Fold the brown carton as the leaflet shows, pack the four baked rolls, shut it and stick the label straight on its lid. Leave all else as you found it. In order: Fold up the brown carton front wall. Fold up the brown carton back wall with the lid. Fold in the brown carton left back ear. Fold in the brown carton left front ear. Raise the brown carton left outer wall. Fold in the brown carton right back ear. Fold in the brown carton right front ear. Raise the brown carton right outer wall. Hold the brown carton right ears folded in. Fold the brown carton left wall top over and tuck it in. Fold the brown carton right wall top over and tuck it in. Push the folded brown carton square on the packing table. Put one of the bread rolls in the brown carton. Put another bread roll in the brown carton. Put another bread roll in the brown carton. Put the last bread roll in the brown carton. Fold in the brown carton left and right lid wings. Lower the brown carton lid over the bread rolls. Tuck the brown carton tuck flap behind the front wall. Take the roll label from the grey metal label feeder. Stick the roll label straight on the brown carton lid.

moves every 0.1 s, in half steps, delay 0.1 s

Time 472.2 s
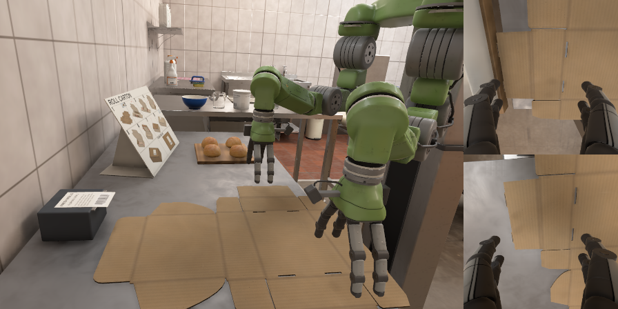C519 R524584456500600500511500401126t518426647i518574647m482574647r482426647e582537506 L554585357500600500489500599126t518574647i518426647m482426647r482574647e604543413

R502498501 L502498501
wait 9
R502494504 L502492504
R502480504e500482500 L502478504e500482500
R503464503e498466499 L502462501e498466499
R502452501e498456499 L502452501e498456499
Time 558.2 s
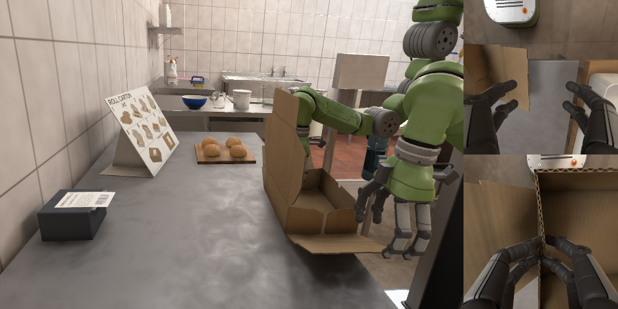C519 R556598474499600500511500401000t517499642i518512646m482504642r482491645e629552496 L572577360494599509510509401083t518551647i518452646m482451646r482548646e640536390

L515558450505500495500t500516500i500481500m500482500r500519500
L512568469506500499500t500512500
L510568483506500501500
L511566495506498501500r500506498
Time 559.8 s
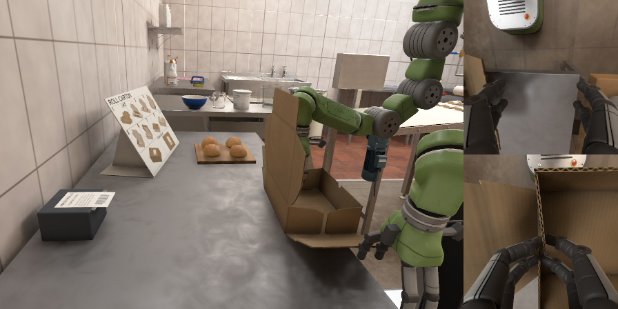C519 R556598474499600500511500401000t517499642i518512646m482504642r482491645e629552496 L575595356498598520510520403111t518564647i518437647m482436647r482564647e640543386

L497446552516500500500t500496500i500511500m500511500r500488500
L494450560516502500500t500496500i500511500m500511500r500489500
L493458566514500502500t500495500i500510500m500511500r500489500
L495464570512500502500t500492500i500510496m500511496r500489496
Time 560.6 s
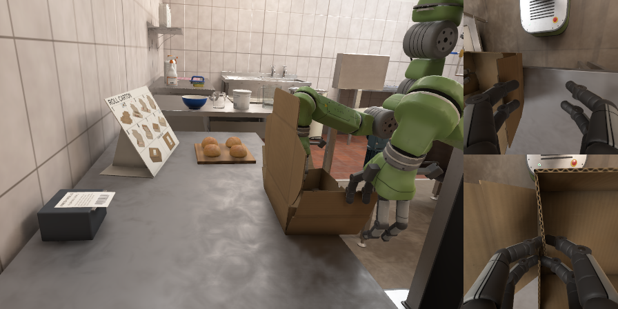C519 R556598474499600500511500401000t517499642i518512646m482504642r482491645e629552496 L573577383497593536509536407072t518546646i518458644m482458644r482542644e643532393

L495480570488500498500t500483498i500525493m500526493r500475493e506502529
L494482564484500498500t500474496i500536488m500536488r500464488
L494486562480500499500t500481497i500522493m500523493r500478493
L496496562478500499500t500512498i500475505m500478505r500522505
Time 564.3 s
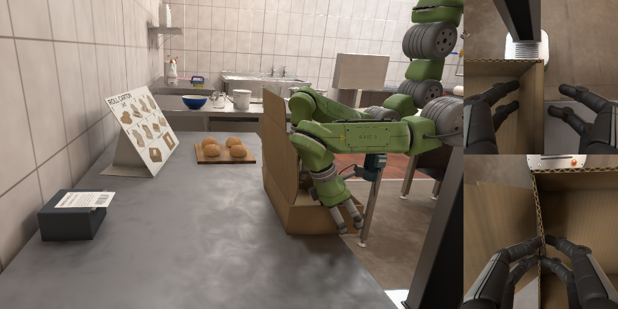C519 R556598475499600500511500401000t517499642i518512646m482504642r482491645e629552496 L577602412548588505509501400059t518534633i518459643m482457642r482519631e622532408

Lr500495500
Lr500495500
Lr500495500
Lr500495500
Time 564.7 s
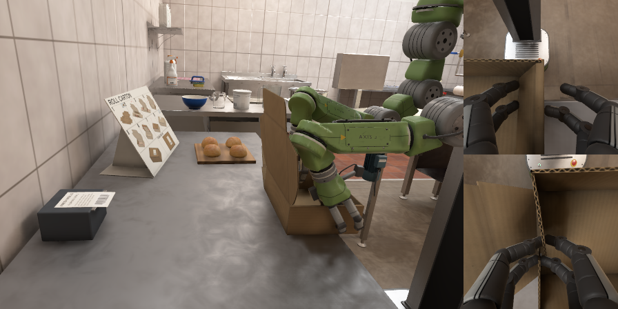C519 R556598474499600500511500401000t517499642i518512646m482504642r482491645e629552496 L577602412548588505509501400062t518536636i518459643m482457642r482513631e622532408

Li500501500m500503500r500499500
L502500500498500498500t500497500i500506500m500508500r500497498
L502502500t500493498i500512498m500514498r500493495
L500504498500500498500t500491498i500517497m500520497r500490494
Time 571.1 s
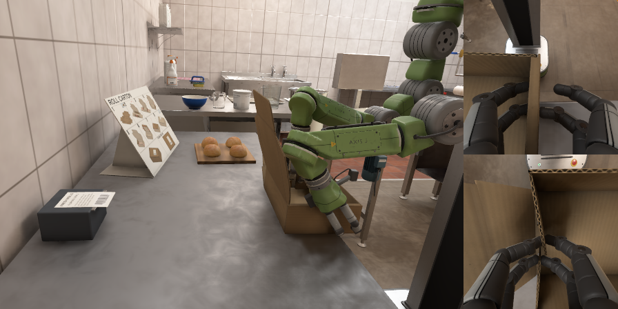C519 R556598474499600500511500401000t518499642i518512646m482504642r482491645e629552496 L576604411555584505510500400033t518526633i518477639m482481637r482505627e616531407

L503506504i500508488m500506489
Li500504493m500505493
Lt500499500m500504496
hold
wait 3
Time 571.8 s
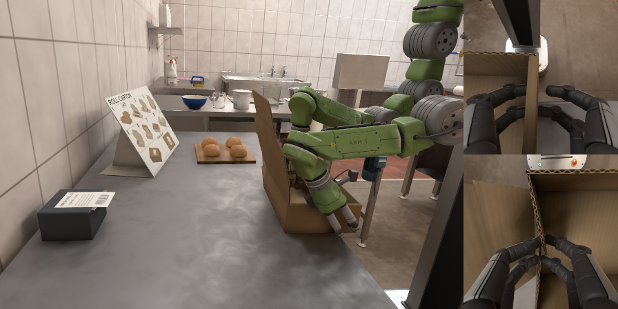C519 R556598474499600500511501401000t518499642i518512646m482504642r482491645e629552496 L576605411555584505510500401018t518514628i518481629m482480629r482502630e616531408

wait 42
L500500502500500500500
hold
L502500502
hold
L502500502500500500500
hold
hold
hold
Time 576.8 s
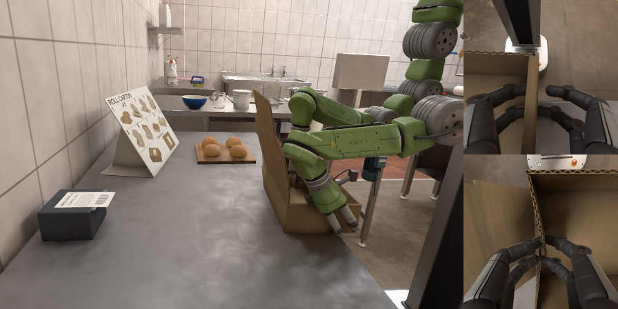C519 R556598474499600500511500401000t518499642i518512646m482504642r482491645e629552496 L576605411554584505511499401018t518514628i518480629m482480629r482501630e617531407

hold
R502504500t500507496i500491497m500498499r500507497 Lt500502502i500502499m500503499r500493496
R500496498t500501500i500499500m500499500r500501500 L500494502t500510509i500494506m500495506r500510506
Rt500499500i500501500m500501500r500499500 L497470506501504508500t500520513i500483512m500487510r500531512
R500498500t500499501i500501501m500501500r500498501 L495444509501506522500t500523511i500480512m500484510r500538511
Rt500499501i500502501m500502500r500498501 L495426509499504536500m500484508r500534507
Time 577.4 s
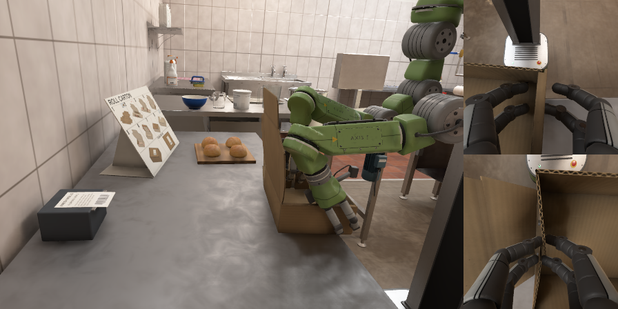C519 R556598474500600501511501401000t517498643i518514647m482506643r482489645e629551496 L575602411552585505510500400034t518524636i518474635m482475635r482510636e618530408

R504494501t500495502i500504501m500503499r500496502 L496416503496502544500t500508502r500517502
R508476503t501478504i500516501m500505494r500483502 L496408499495502552500
R509456509t501481504i500514501m500504495r500485502 L491410505495500554500
R509448511t501477503i500516500m500508494r500482501 L475438533497500538500t500501500
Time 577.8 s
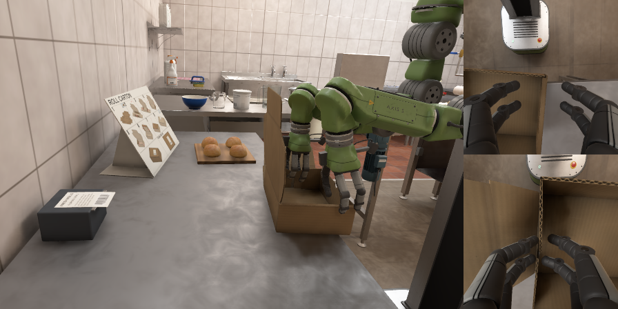C519 R557595475500600500511500401023t518484647i518523649m482509639r482480648e629551496 L572583413517599501507500400065t518540643i518460642m482459643r482541643e636529408

R509450511t500482500i500513498m500511494r500485499 L455470563500500518500
R506452515500500502500t500484499i500511497m500515495r500487498 L441486577499500510500
R505452521t500491497i500507496m500517496r500492496 L444496575499500508500
R506456533497500504500t500496496i500503496m500518505r500496496 L461528547501500506500
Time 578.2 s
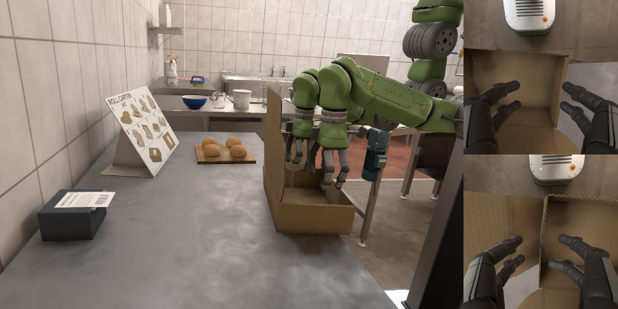C519 R558584478499600500511500401060t518462647i518538647m482521632r482462647e630546497 L562576426502600500507500400066t518541643i518459642m482459643r482541643e637529412

R506462545497502508500t500499496i500502497m500516510 L480564515
R505470551495502509500t500499497m500512510r500498498 L492576501
R503474555495502509500 L496574497
R499476556495502509500 L498566498500500502500
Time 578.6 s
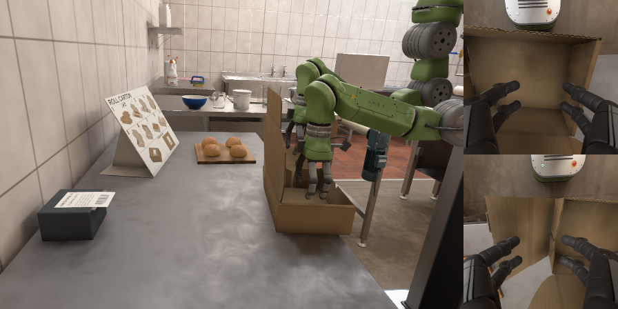C519 R559576488493600497510498401064t518460643i518540643m482541642r482460643e633543500 L557588430501600500507500400066t518541643i518459642m482459643r482541643e632534415

R499476556495504509500 L500558498
R498476558495504509500 L502550498
R501478553497502510500 L502542498
R502486533 L502534498
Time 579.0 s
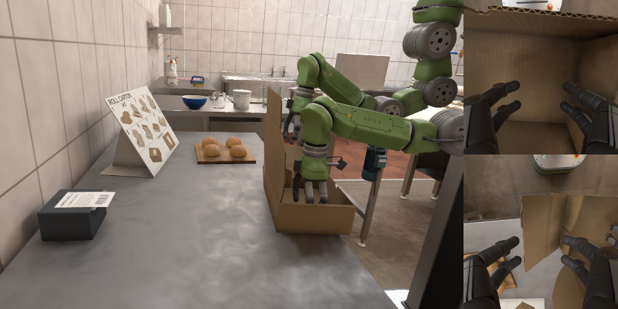C519 R558572498487599493508494401065t518459642i518540643m482542643r482459643e636544504 L557600430500600500507500400066t518541643i518459642m482459643r482541643e632539415

R503494510500500502500 L502528498
L502526498
L502522500
L504518499r500499500
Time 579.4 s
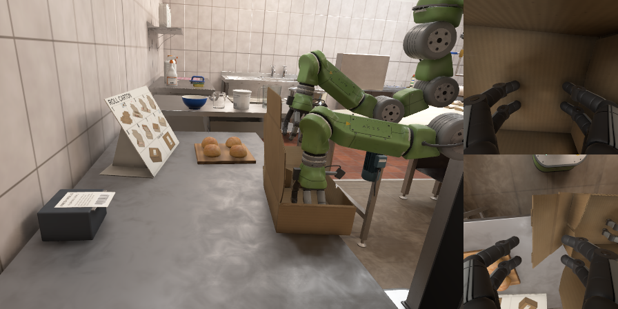C519 R558570503484598492509493401065t518459642i518540643m482542643r482459643e636544505 L556606430499600500507500400066t518541643i518459642m482459642r482542642e632542415

L504518499
Li500499501
hold
hold
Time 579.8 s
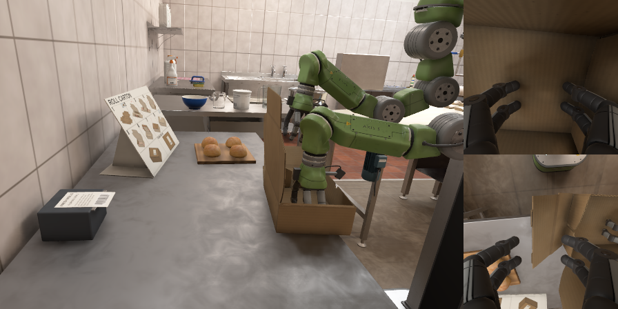C519 R558570503484598492508493401065t518459642i518540643m482542643r482459643e636544505 L556606430499600500507500400066t518541642i518460642m482459642r482542642e632542415

hold
R505496539500504500500 Li500499502r500498501
R510494580498506500500 Lm500499501
R512504590492506497500
R510518580485506492500
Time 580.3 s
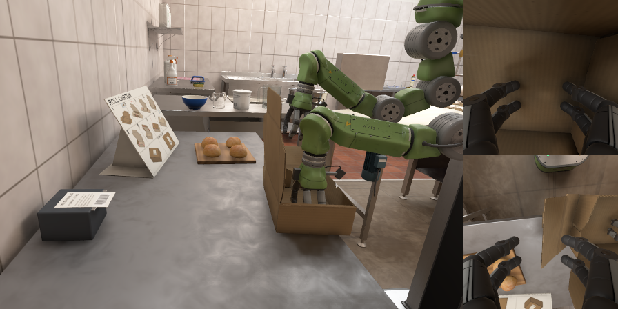C519 R559569508484598492507493400065t518459642i518541643m482542643r482459643e637543507 L556606430499600500507500400066t518541642i518459642m482459642r482542642e632542415

R509542556476502487500 Li500498502
R508560529468498484500
R506568513464498481500 Lt500499501
R506564503466498481500 Lr500497501
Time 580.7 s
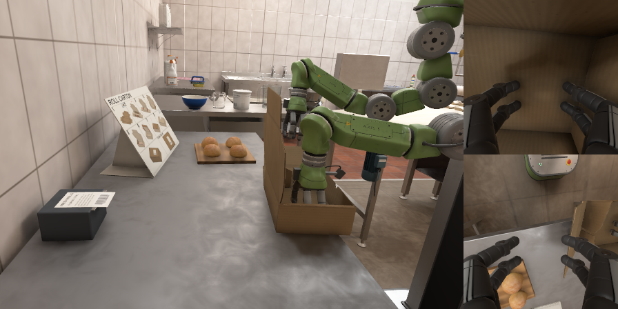C519 R561576523490597478504478403065t518459642i518541643m482542643r482459643e634543514 L556606430499600500507500400066t518541643i518460642m482459643r482542642e632542415

R504548488479498489500
R501530476492498497500 Lt500499500
R501514478498500500500 Li500497502
Re504476497 Lm500498501
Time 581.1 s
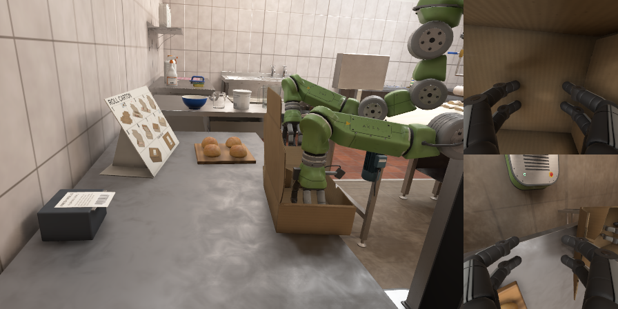C519 R563588521501591458502458409065t518459642i518541643m482542643r482459643e631546517 L556606430499600500507500400065t518541643i518460643m482459643r482542643e632541415

hold
hold
R499480478i500501500 Li500497501
R500458454
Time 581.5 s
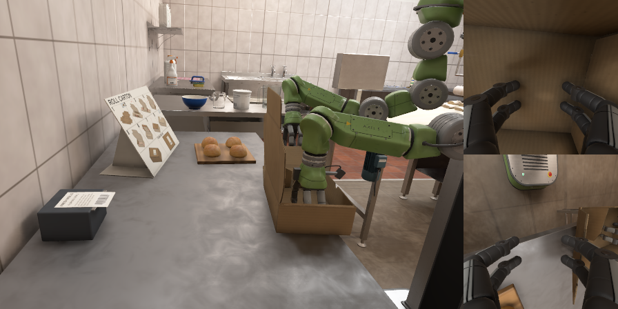C519 R563589520501591458502458409065t518459642i518540643m482542643r482459643e631546516 L556606430499600500507500400065t518541643i518459643m482459643r482541643e632542415

R500454439i500501499 Lm500498500
R500460436 Lr500497500
R501466434502500498500
R501472432506500499500i500501500 Li500497501
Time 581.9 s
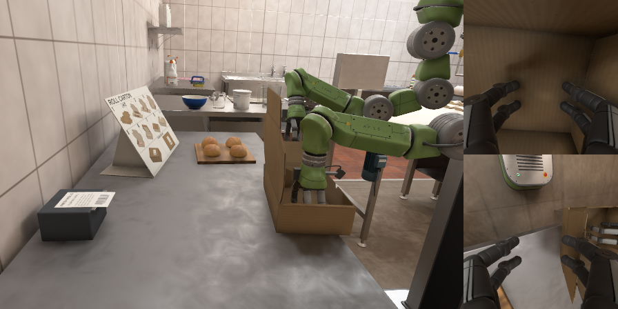C519 R563580508501591458502458409065t518459642i518541642m482542643r482459643e633544513 L556606429499600500507500400065t518540643i518459643m482459643r482541643e632542415

R499474429510500501500 Lt500500499
R501476430514500500500
R500478436516500500500
R500482441516498500500i500501501
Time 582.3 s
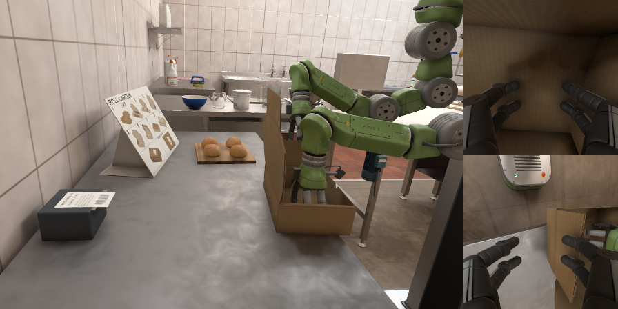C519 R563575496501593464502464407066t518459642i518541642m482542643r482459643e634542507 L556606430499600500507500400065t518540642i518459642m482459643r482541642e632542415

R499490443518498500500 Lt500501501i500496502
R501498444522500501500
R501510448524500501500
R500518452524500501500
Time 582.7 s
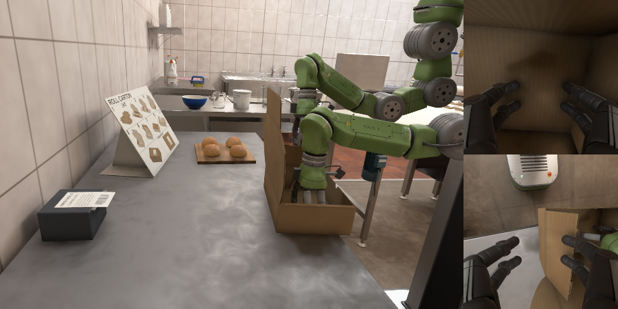C519 R564572483501597478502477403066t518459642i518541643m482541643r482459643e633540502 L556606430499600500507500400066t518541642i518459642m482459642r482541642e632542415

R502528458520500499500i500501500
R501538464516500500500
R499546474514500500500m500501500 Lr500497501
R500550482510500499500
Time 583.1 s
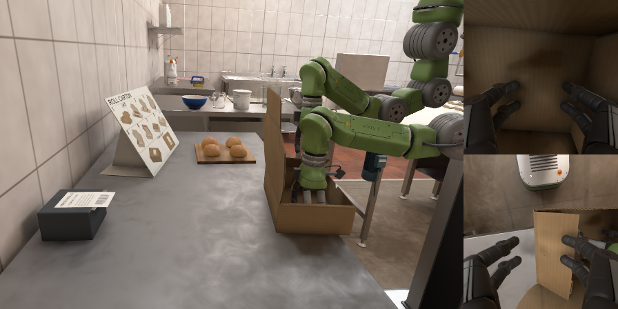C519 R564577473500600495502495400066t518459642i518541643m482541643r482459643e632543497 L556606430499600500507500400066t518541643i518459642m482459643r482541642e632542415

R501552494506500501500
R500556502 Lr500497501
R499558510
R498552512
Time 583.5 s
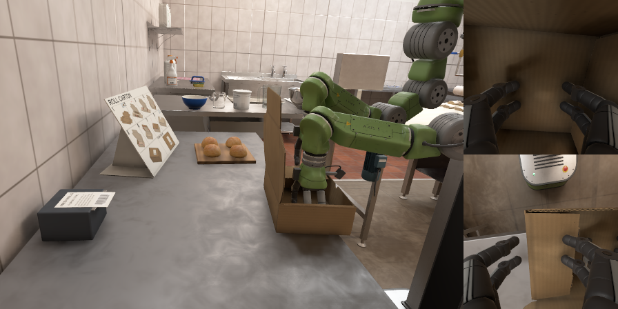C519 R564588471500600500502500400067t518459642i518542643m482542643r482459643e632549495 L556606429499600500507500400066t518541643i518459643m482459643r482541643e632542415

R501532508i500499500m500499500 Lt500501500
hold
hold
hold
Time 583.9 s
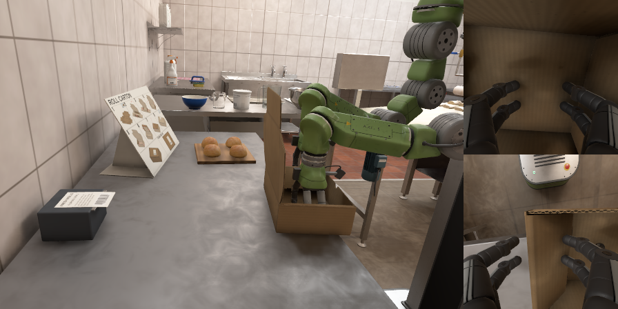C519 R564595473500600500502500400067t518459642i518542643m482542642r482459643e634553496 L556606429499600500507500400066t518541643i518459643m482459643r482541643e632542415

R504506501501500490500t500504495r500505493
R508510501501500480500t500505493 Lr500497500
R508512501501500478500r500504493 Lm500499500
R510512501501500478500t500502496r500504493
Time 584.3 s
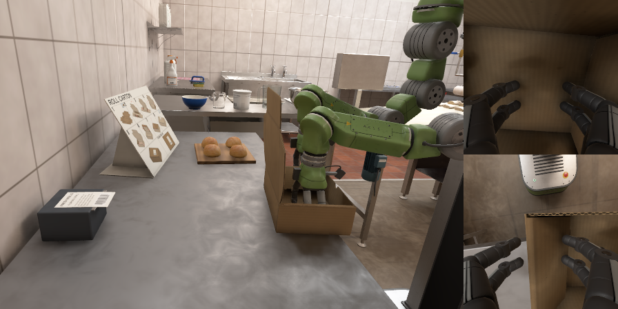C519 R565596473509600500502500400062t518464637i518541643m482542642r482464637e631552496 L556606429499600500507500400066t518541643i518459643m482459643r482541643e632542415

R510512501501500476500r500505494
R510512501501500476500r500505496 Li500496502
R508512503501500478500t500501499r500505499
R507512505501500478500t500502498r500505500
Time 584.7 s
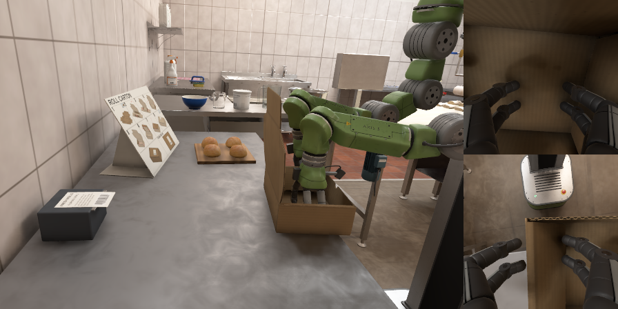C519 R568599473526597500502500400060t518465634i518541643m482543642r482469630e626547495 L556606429499600500507500400066t518541643i518459643m482459643r482541643e632542415

R507512505501500478500t500502498r500505500
R507512507503500478500t500502498r500505500
R507512507501500476500t500501498r500505500
R507510507501500478500t500501499r500505500
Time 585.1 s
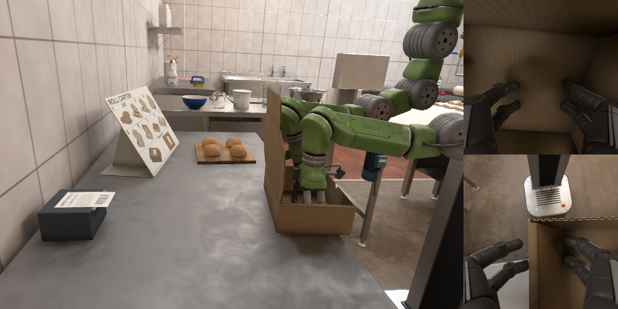C519 R570601474542591501502500400058t518467632i518541643m482543642r482475630e619542494 L556606429499600500507500400066t518541643i518459643m482459643r482541643e632542415

R503506504t500501499r500505500
R502504502501500496500t500499503r500505500 Lt500500499
Rt500496505r500505500 Li500495501m500500501
Rr500505500
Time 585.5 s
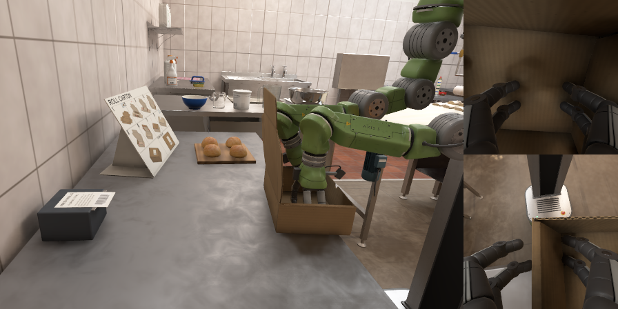C519 R571602475549587501502500400058t518467632i518541643m482543642r482481630e614538493 L556606430499600500507500400066t518541642i518459643m482459643r482541643e632542415

Rr500505500
Rr500505500 Li500495502r500497501
Rt500501500i500498500m500497500r500501500 Lt500501501
Rt500504499i500493499m500491499r500503498
Rt500507498i500488498m500486498r500506496
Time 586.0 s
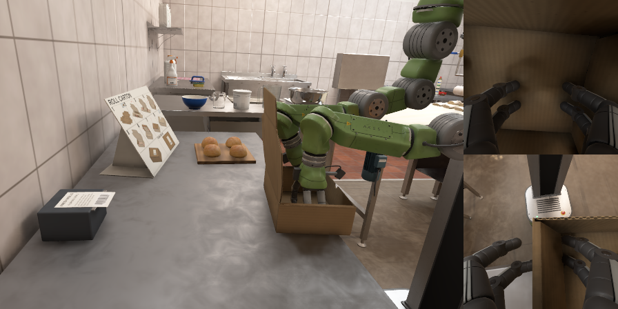C519 R571602475549587501502500400061t518464636i518541643m482543642r482485631e614538493 L556606430499600500507501400065t518541642i518459643m482459643r482541643e632542415

R500500500t500509497i500484497m500481497r500510494
R500500500t500506498i500489498r500509495 Lm500500499
R500502500 Lm500500499
R498502500500498498500r500508496 Li500494501
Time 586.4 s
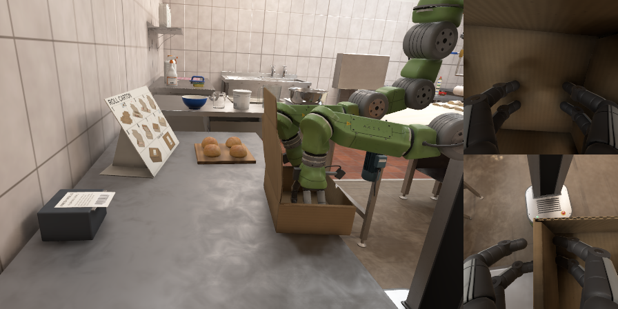C519 R571602475549587501502500400036t518474633i518526640m482530641r482487629e614538493 L556606429499600500507500400066t518541643i518459643m482459643r482541643e632542415

R498502502e490488499
R500504502500500498500 Lm500500501
R500506502500500498500m500493498
R500506502501500496500
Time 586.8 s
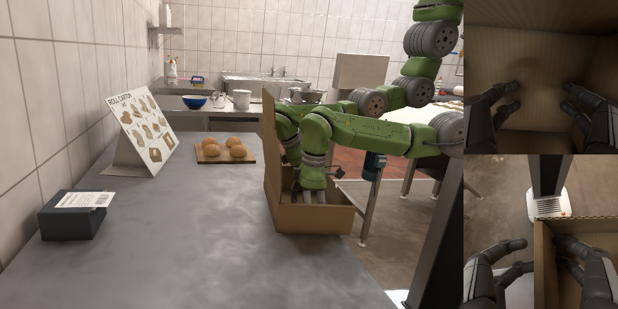C519 R571603476550587501502500400036t518474633i518525640m482531641r482488629e613537493 L556606429499600500507500400066t518541643i518459642m482459642r482541643e632541415

R499508504 Lr500498500
hold
Rm500493499 Li500495502
hold
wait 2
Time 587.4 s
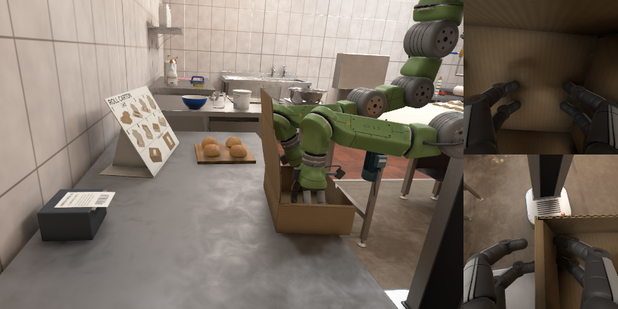C519 R571603476551586501502500400036t518474633i518526640m482531640r482489628e612537493 L556606429499600500507500400066t518541643i518459643m482459643r482541643e632541415

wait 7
Lm500501500r500499501
Lt499501500
R500504502t500504498i500491497m500486496r500511494 Lr500499500
R500500502502498500500t500505498i500489497m500484496r500512494
R500498502502498502500m500484496 Li500494501
Ri500491497
Rr500512493
